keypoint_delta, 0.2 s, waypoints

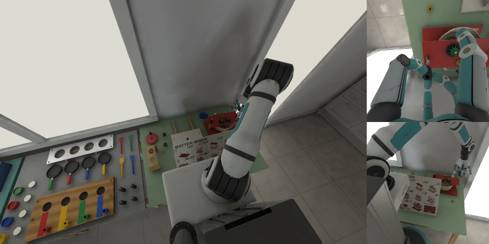R 428 786 645, 0 100 1, -75 0 67, 14, tips 0 -15 132, 89 -29 145, 9 12 133, -10 13 132, -90 -29 145. Base. Camera 1795, 0 83 56, 100 0 0

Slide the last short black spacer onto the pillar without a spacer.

R500502499489500510510500491t500507495i500500500m496495496r504496496l500500500 B500500500
